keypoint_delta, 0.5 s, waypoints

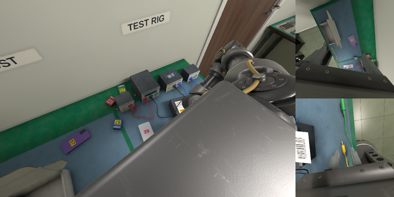R 244 721 247, 14 98 9, 55 0 -83, 32. L -486 289 95, 0 100 0, 4 0 100, 110. Base. Camera 771, 0 84 55, 100 0 0

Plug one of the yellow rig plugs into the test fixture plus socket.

R493536504505500491494499505 L500500500 B500500500
